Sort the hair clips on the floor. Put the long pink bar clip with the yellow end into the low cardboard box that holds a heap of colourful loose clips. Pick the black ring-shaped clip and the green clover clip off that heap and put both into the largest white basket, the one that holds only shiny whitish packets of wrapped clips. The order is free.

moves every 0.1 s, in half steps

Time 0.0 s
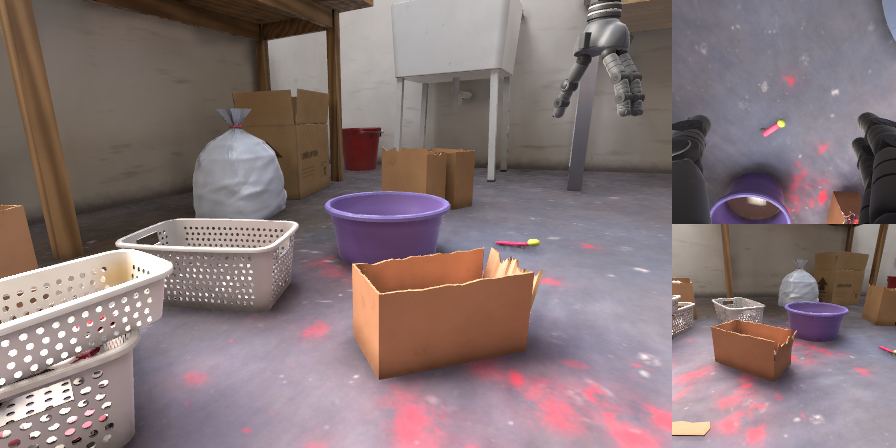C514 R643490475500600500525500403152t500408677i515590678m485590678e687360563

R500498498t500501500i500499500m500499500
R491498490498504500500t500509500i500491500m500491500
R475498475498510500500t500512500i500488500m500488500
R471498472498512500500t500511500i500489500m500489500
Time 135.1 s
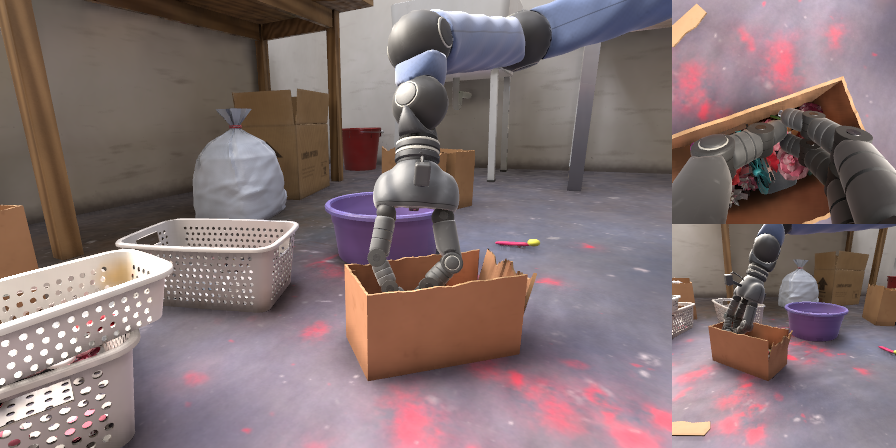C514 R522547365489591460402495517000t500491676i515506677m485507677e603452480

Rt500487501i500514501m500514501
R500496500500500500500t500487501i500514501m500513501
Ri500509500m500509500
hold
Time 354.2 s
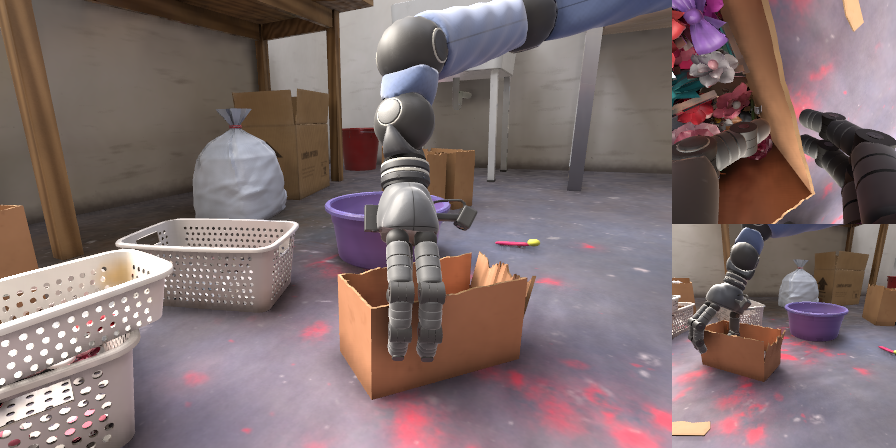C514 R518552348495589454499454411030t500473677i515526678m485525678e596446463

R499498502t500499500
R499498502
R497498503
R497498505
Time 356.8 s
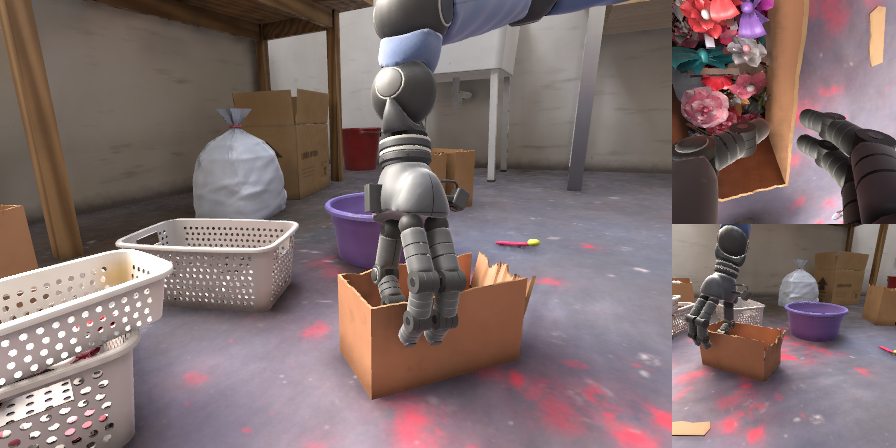C514 R519547349499594467532469411031t500473677i515526678m485525678e592435454

R528502504509496477500
R533502502510496473500
R530502503508496475500
R525504502508496482500
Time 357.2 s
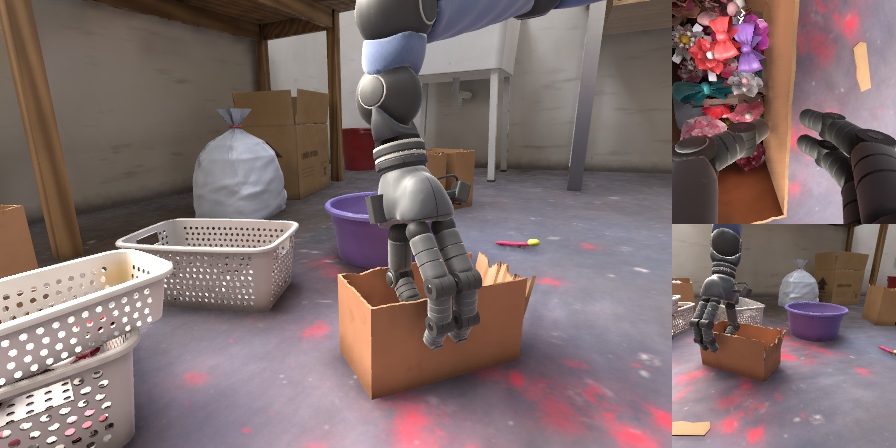C514 R526548350517595472529468410031t500473677i515526678m485525678e590434443

R519508502505498488500
R511510502
R504512499501500498500
R501510498
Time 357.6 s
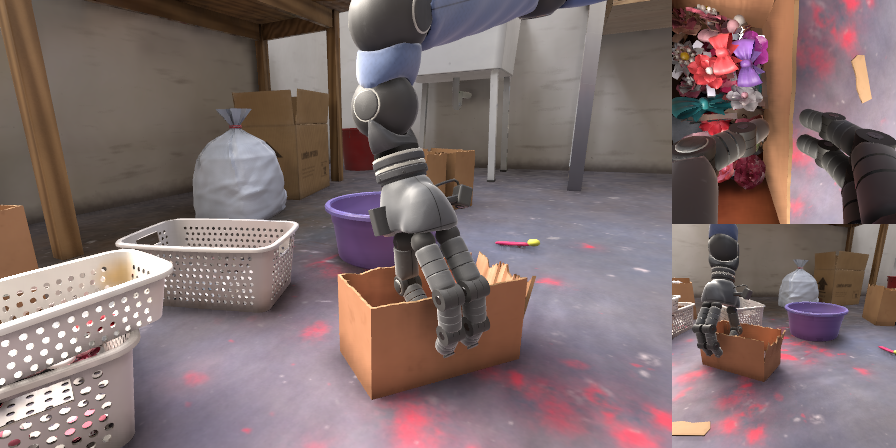C514 R529551350522594474528469409031t500473677i515526678m485525678e590436438

R502504500
hold
hold
hold
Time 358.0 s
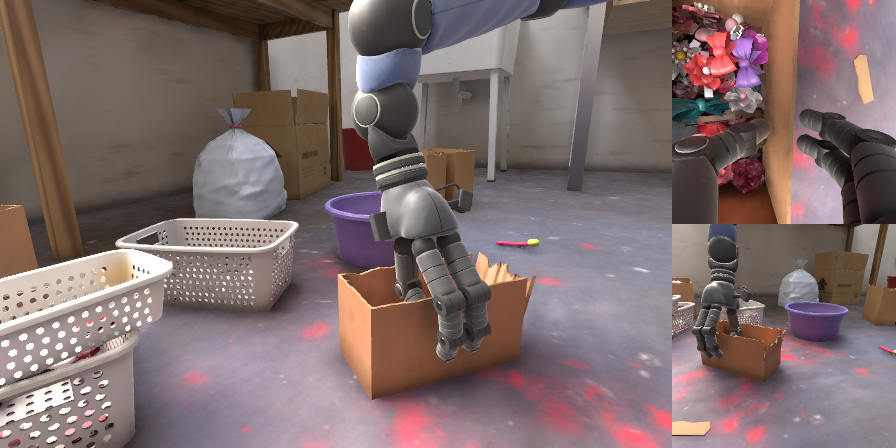C514 R529552350523594475528469409030t500473677i515526678m485525678e590436438

R498498500
hold
R496496501
R496496499
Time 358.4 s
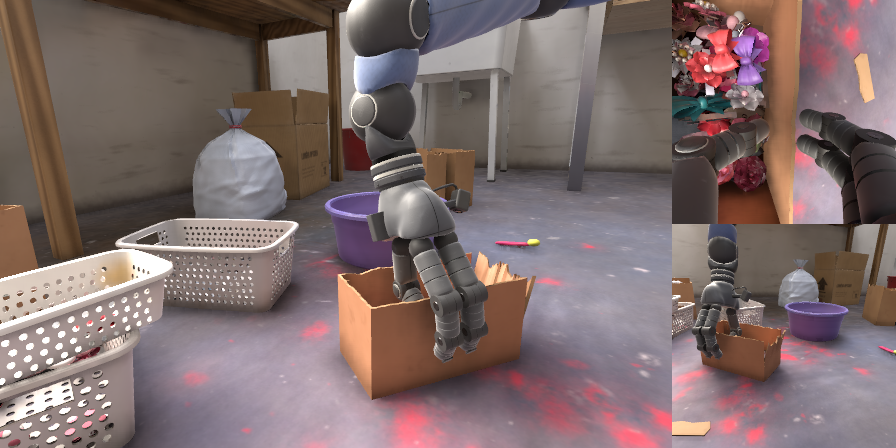C514 R528552350523594475528469409031t500473677i515526678m485525678e590436437

R498496499
R498496499
R496494499
R496494499
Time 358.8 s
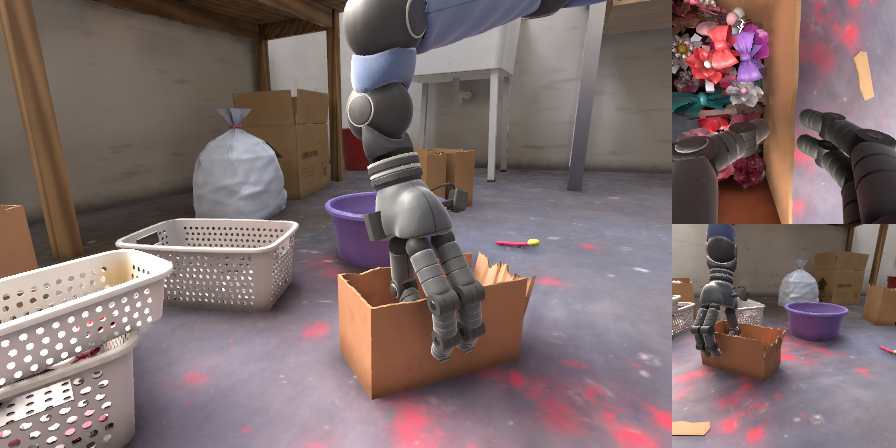C514 R527551350523594475528469409031t500473677i515526678m485525678e590436436

R498494499
R498496499
R498496499
hold
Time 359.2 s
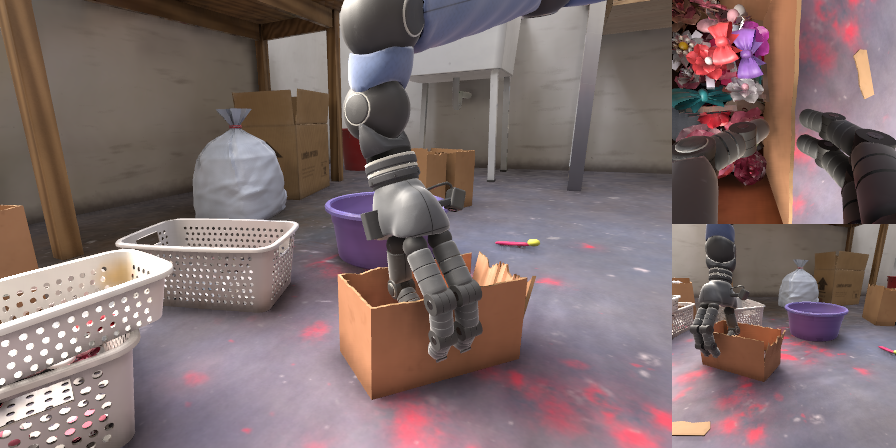C514 R526551350523594475528469409031t500473677i515526678m485525678e590436435

hold
hold
R504496499
R506496501
R509498502e499498502
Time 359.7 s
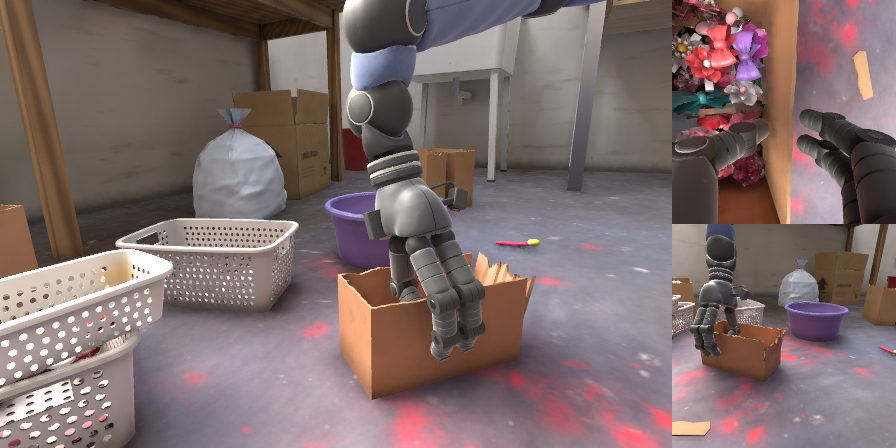C514 R527551350523594475528469409031t500473677i515526678m485525678e590436436

R509498504
R509498502
R506502501
R504502501
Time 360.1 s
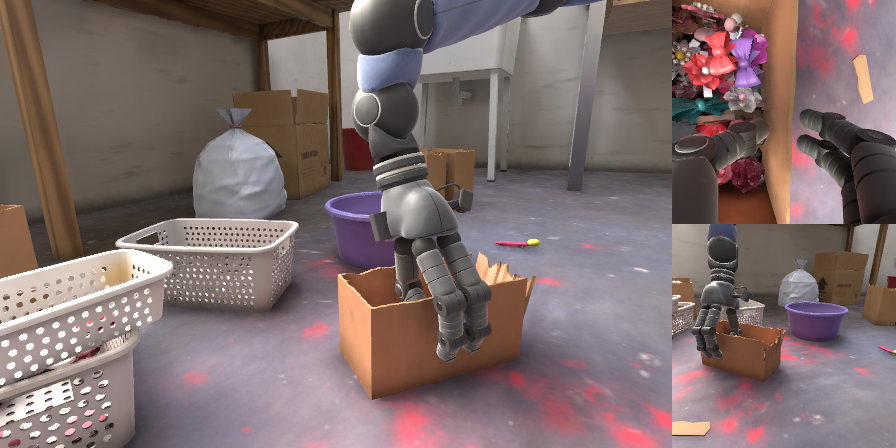C514 R529552350522594475528469409031t500473677i515526678m485525678e590435438

R502502501
hold
hold
hold
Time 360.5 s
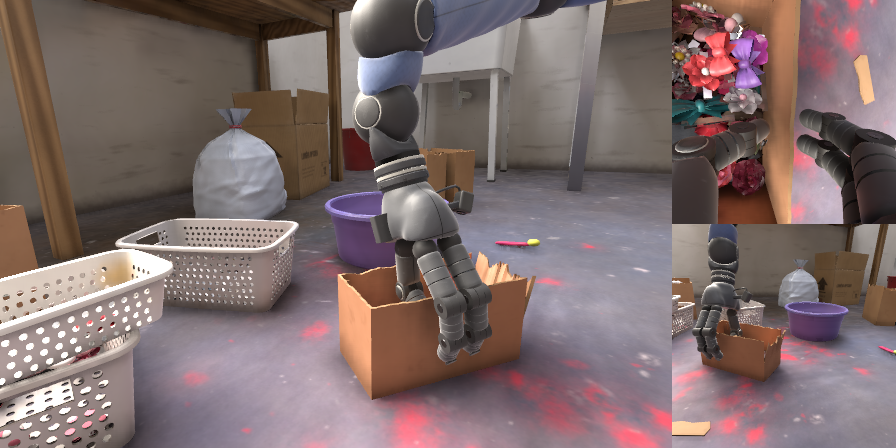C514 R529552350523594475528469409030t500473677i515526678m485525678e590436438

hold
hold
hold
hold
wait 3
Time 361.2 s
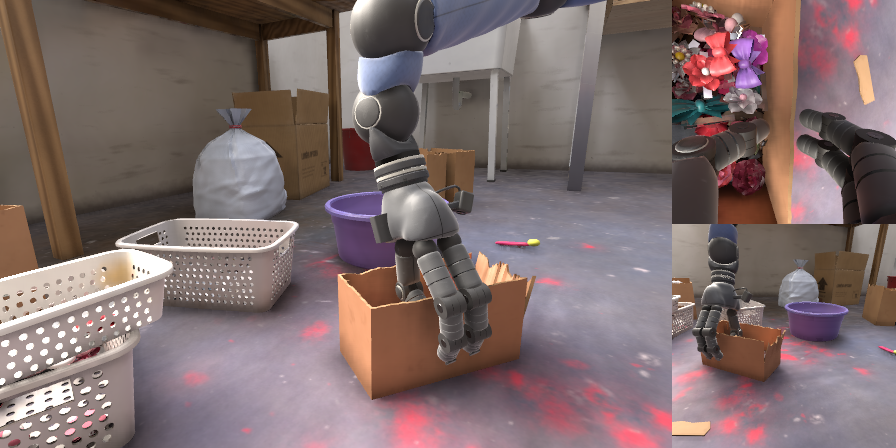C514 R529552350523594475528469409030t500473677i515526678m485525678e590436438

hold
hold
hold
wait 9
Rt500500501
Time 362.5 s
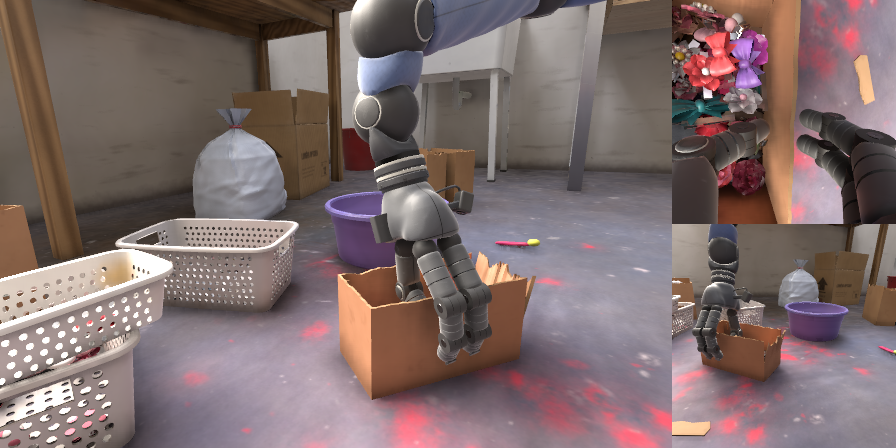C514 R529552350523594475528469409030t500473677i515526678m485525678e590436438

hold
R498498500
R496498499
R496496499t500500499
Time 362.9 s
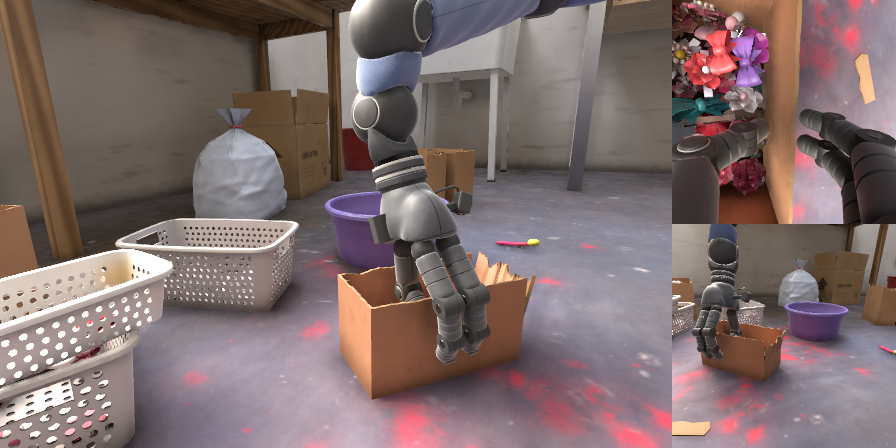C514 R529553350523594475528469409030t500473677i515526678m485525678e590436437

R496496499
R496494499
R498494499
R498494499
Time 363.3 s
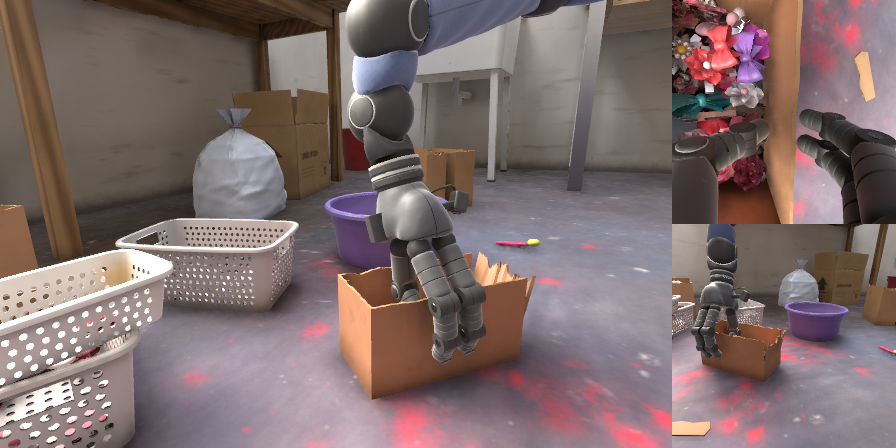C514 R527552350523594475528469409030t500473676i515526678m485525678e590435436

R497496497
R497496497
R498496499
hold
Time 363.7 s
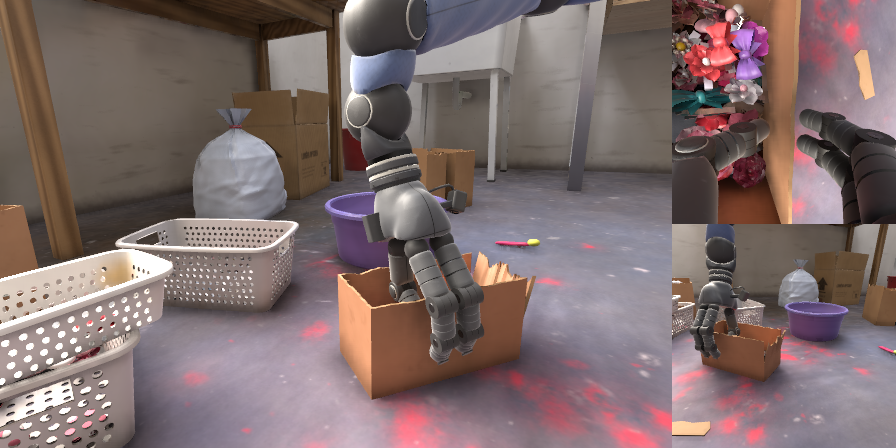C514 R527552350523594475528469409030t500473676i515526678m485525678e590435435

R500496500
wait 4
R500496498
R498496499
R498496499
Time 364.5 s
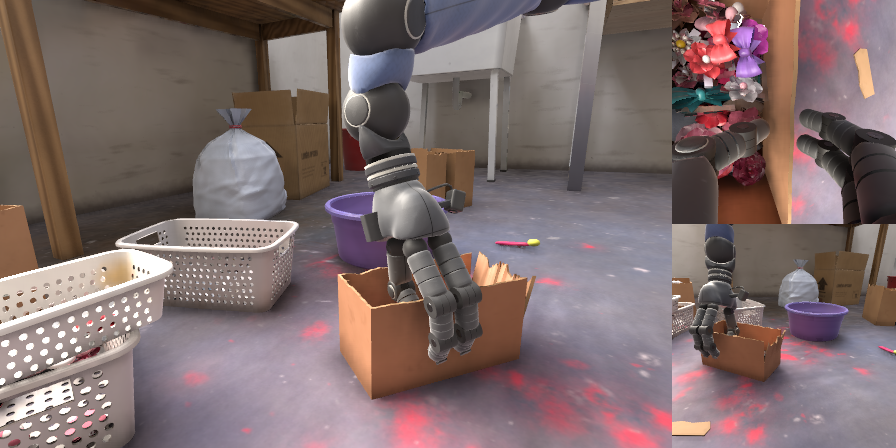C514 R526552350523594475528469409030t500473676i515526678m485525678e590435434

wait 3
R500496500
hold
R498496499
R498496499
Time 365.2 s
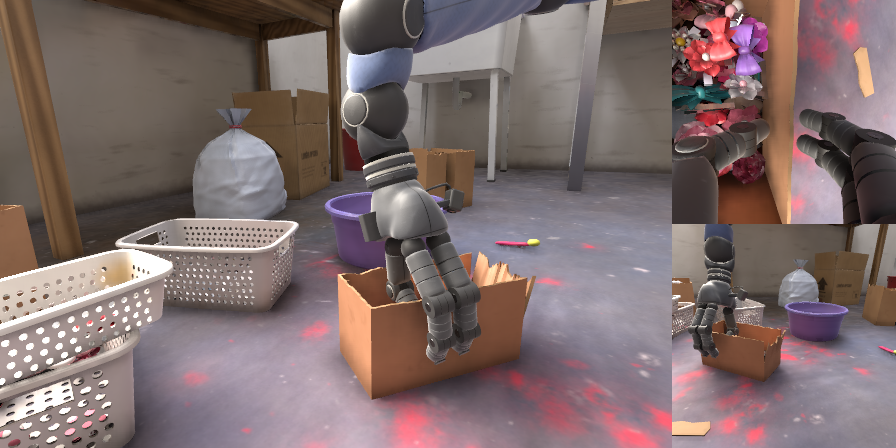C514 R526551349523594475528469409030t500473676i515526678m485525678e590435434

hold
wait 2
R500496500
R498496500
R498496499
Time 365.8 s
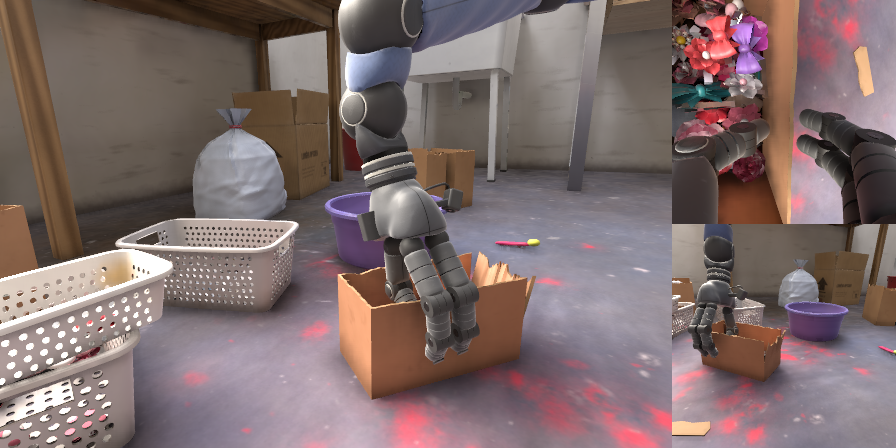C514 R525551349523594475528469409030t500473676i515526678m485525678e590435433

R498496499
hold
hold
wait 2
R500496498
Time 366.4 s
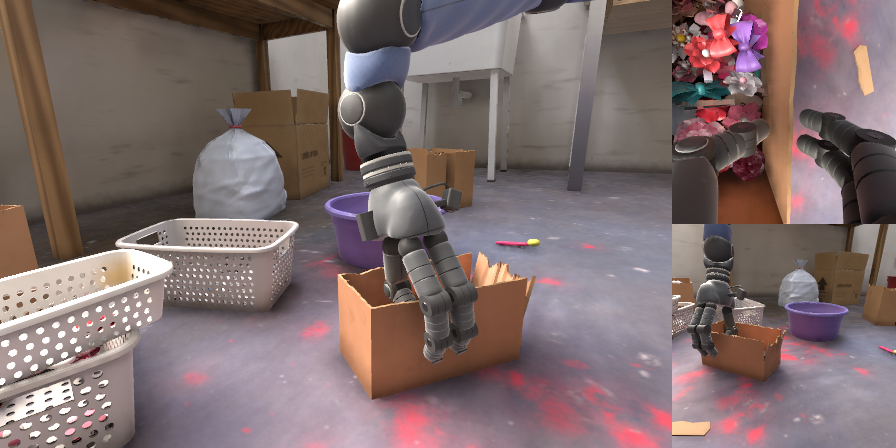C514 R525551349523594475528469409030t500473676i515526678m485525678e590435432

R498496499
R498496499
hold
hold
hold
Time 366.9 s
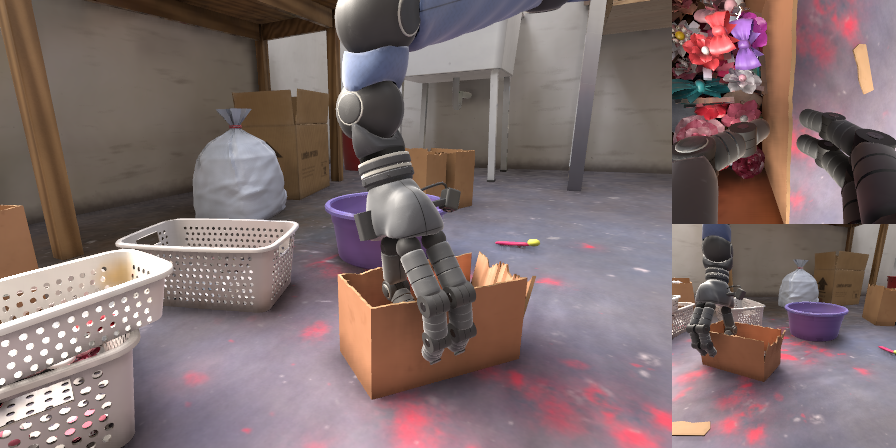C514 R524551349523594475528469409030t500473676i515526678m485525678e590435431

R500490500
R500484502
R499482502499500504500
R497486503498500509500
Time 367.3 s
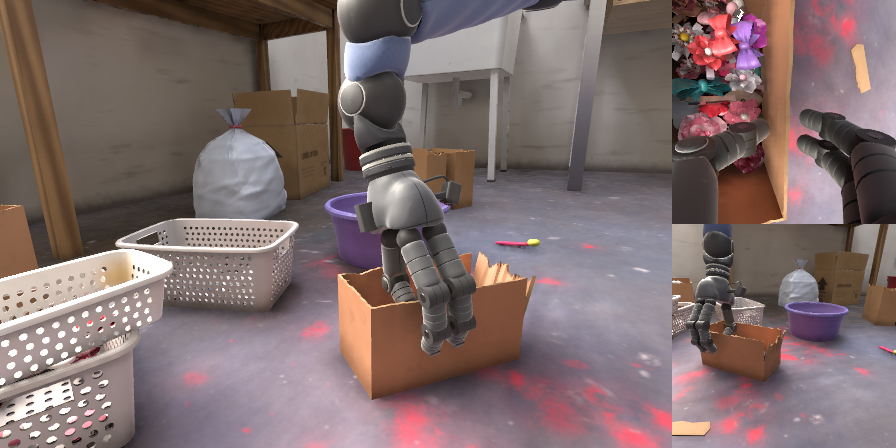C514 R524549349520594474529469409030t500473676i515526678m485525678e590434434

R490486502496502515500
R486486501493504520500
R482490502491504523500
R483494498491504523500
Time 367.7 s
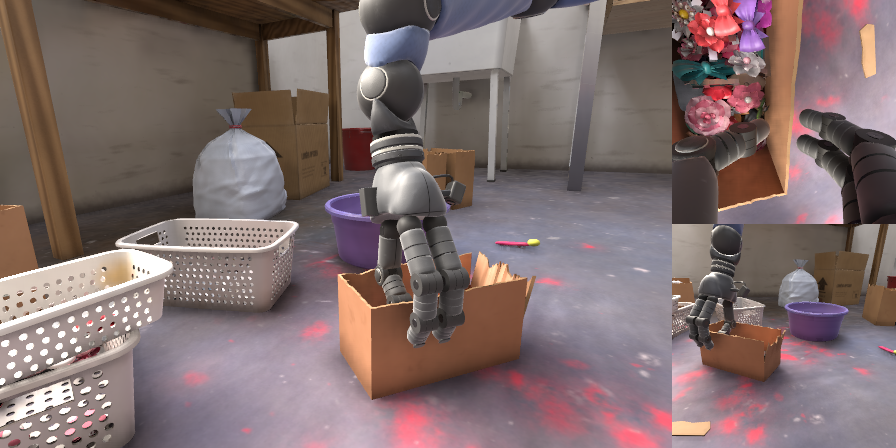C514 R520547349506595469531469410030t500473676i515526678m485525678e590433447

R487496499493504520500
R490496500495502514500
R496496499498502507500
hold
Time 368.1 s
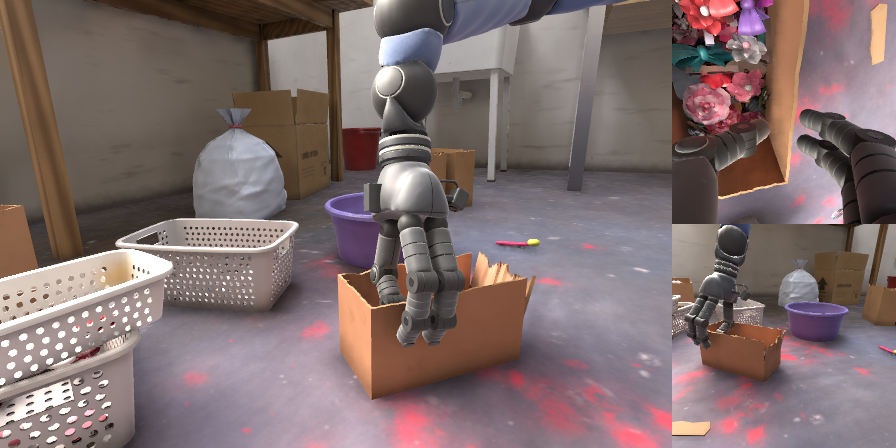C514 R518547348497594467532469410030t500473676i515526678m485525678e592435454

R500498502
hold
hold
hold
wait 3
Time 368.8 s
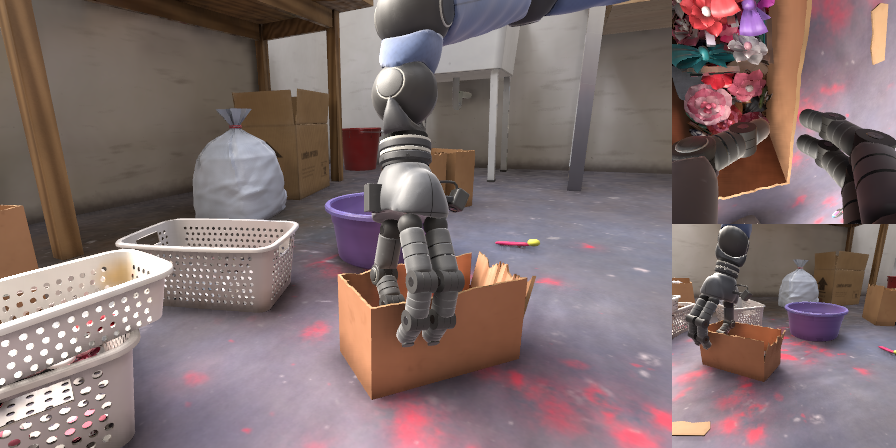C514 R518547349497594466532469410030t500473676i515526678m485525678e592435455

R510498500499492504500
R521498503498484511500
R529500507497480515500
R537500508496476517500
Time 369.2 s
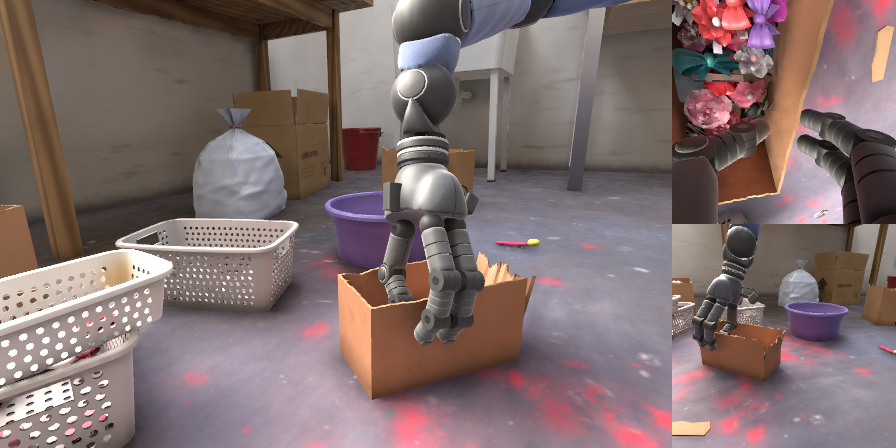C514 R523547350493593465546472416030t500473676i515526678m485525678e593435461

R537504509496474517500e512500549
R535506510496472519500
R531508509496474517500
R527510510496478515500
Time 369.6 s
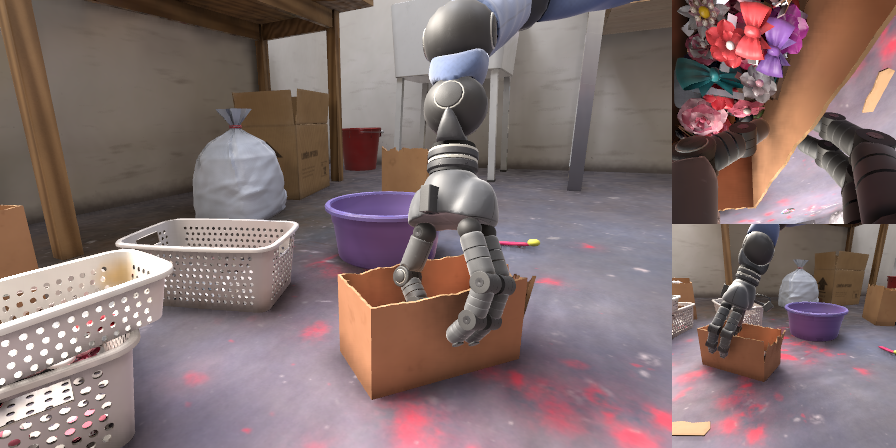C514 R530549352488591460565477428030t500473676i515526678m485525678e596434471

R522508505497482513500
R515506504498488509500
R507508502
R502510501500498500500
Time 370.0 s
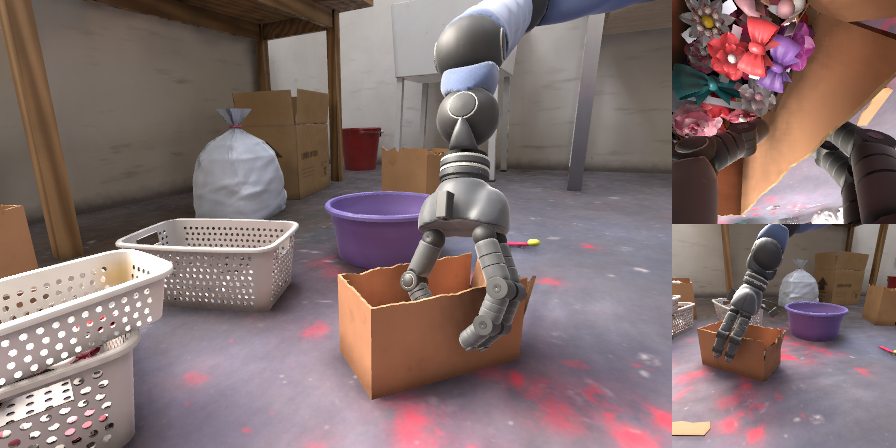C514 R533552352486590458571480433030t500473676i515526678m485525678e598436476

R502510500
R502508500
hold
R500498500
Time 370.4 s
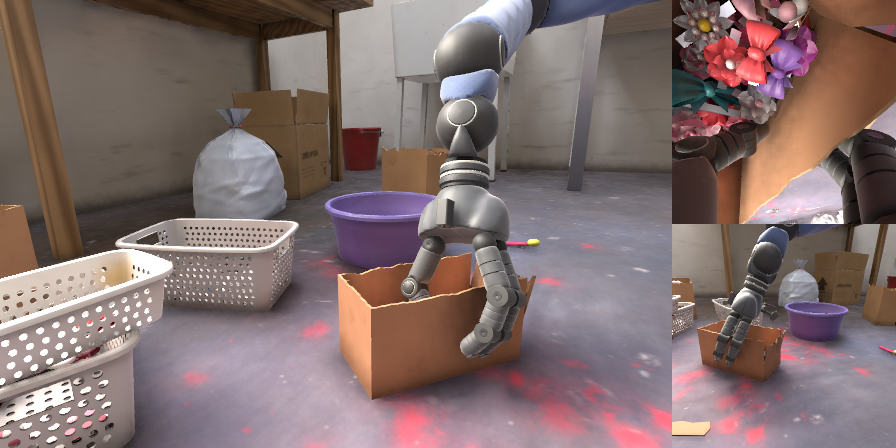C514 R533554352486590458572480433030t500473676i515526678m485525678e598437475

hold
hold
R498498500
R496498499
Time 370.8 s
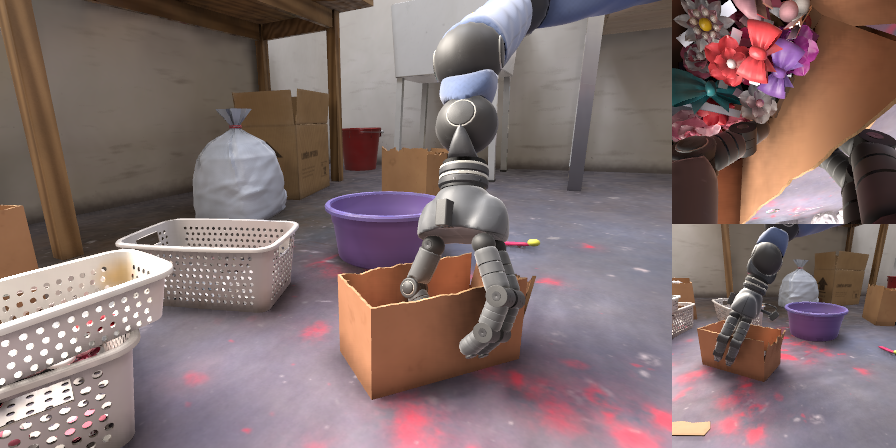C514 R533554352486590458572480433030t500473676i515526678m485525678e598437475

R496496499
R496494499
R495494497
R495496497
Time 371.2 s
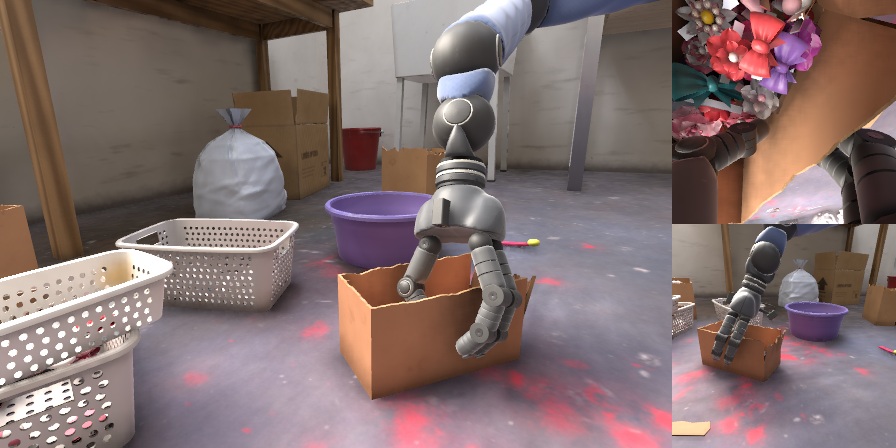C514 R532553352486590458572480433030t500473676i515526678m485525678e597437475

R495496497
R495494497
R500498500
Rt500499501
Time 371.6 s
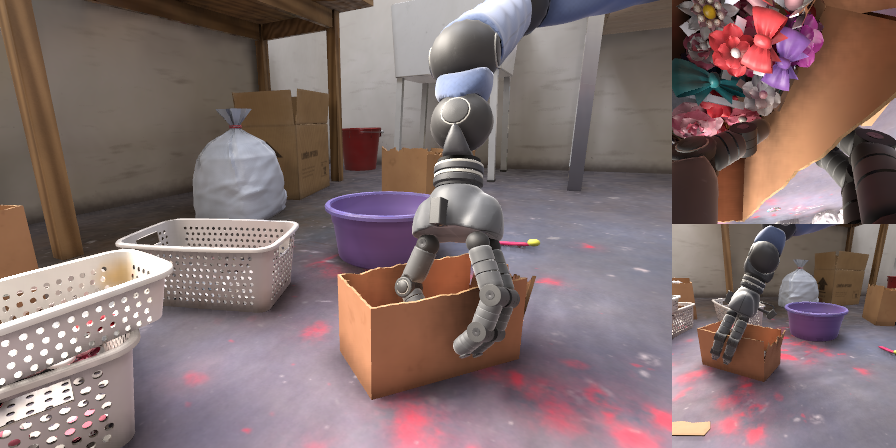C514 R531553352486590458572480433029t500474676i515526678m485525678e597437474

hold
Rt500498501
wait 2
R502496500
R502494500t500497501
R502492501
